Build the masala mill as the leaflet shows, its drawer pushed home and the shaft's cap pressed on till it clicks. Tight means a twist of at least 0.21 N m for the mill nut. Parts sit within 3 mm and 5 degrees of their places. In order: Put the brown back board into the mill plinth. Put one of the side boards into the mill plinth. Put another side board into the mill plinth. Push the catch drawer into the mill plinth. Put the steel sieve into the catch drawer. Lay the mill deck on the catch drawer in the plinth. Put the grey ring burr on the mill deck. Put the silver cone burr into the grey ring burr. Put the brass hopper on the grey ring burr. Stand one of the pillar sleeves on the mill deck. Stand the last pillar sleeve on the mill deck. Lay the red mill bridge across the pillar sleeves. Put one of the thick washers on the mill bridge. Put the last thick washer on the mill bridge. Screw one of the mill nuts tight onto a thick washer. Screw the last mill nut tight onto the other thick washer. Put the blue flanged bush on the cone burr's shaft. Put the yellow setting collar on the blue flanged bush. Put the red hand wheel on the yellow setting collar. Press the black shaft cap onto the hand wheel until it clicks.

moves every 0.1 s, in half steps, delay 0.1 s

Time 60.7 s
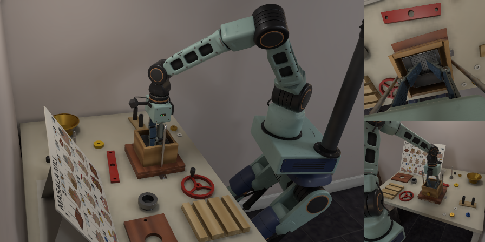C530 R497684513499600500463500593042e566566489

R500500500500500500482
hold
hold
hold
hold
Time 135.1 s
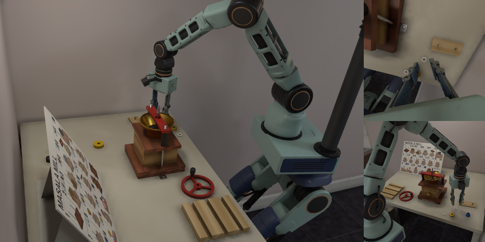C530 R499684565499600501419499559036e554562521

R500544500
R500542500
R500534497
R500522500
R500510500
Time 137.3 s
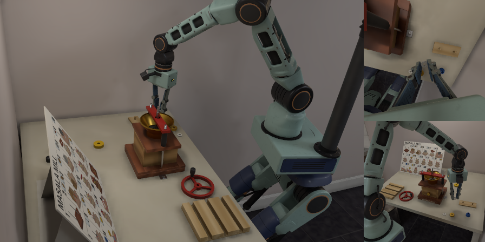C530 R497669559499600501420498560020e564555517

R491380462500502500500e551472491
R491386462e543478497
R492392463e534484502
R489412453
R487440440499502498500
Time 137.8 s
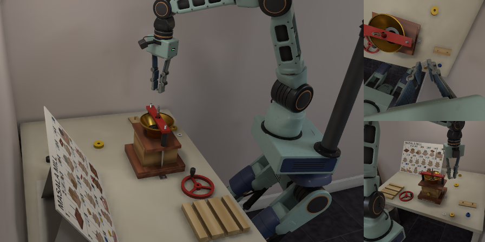C530 R495638549498600501420498561020e576549516

R484478427
R483512425499502498500
R487540440
R492552463500502500500
R496546485
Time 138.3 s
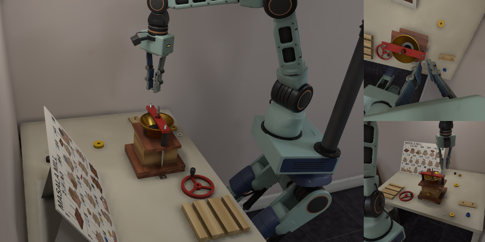C530 R491638531499600500421499562020e574551511

R499532496
R500516500
hold
hold
R500500500
hold
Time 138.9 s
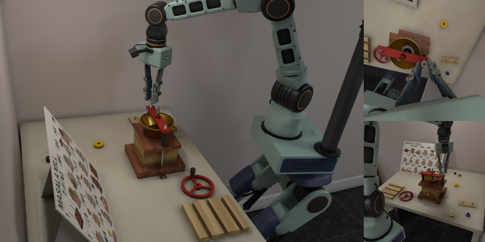C530 R490644530499600500422499562020e574552510

hold
R500502500
R500506500e497504492
R500510500
R499512498
R500510500
R500510500
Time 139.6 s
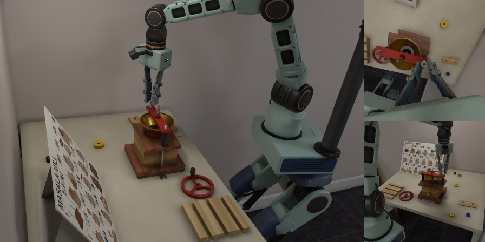C530 R490647530499600500422499562020e573552509

R500510500
R500510500
R500510500
R500510500
R500508500
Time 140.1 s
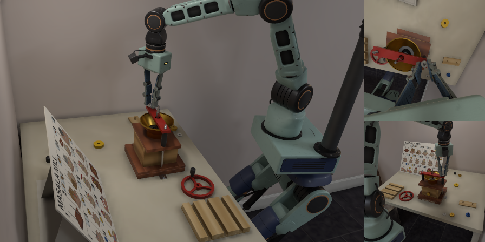C530 R490649530499600500422499562020e572553509

hold
hold
hold
R500500500500500500512
hold
hold
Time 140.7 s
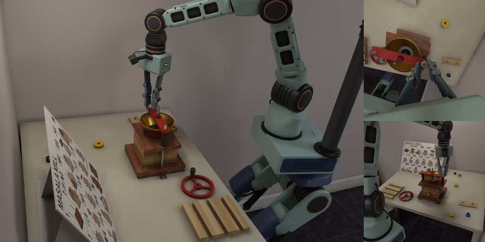C530 R490650530499600500422499562029e572553509

hold
hold
hold
R500478500
R501454502500498500500
R511434512500490500500
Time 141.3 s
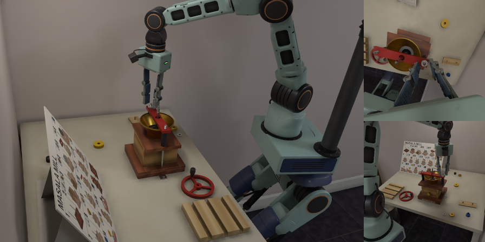C530 R490645530499600500421499562032e573552510

R524430525500482500505
R540452540500468500500
R552484551500458500500
R553524553500458500500
R548556549500464497500
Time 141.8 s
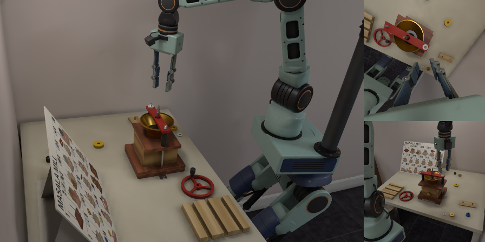C530 R501637541498600500407498536037e585545520

R544584544500464497500e502498509
R544600544500464500500e492502503
R547604545501464502500
R547602545501466502500
R542596541502468499500
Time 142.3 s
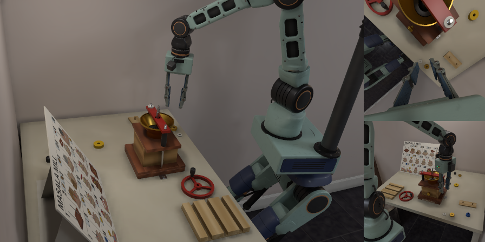C530 R514664553499600500400499503037e582546522

R534584535502472499500
R525570526501478502500
R519558518501486502500
R510542507500492500500
R504530502
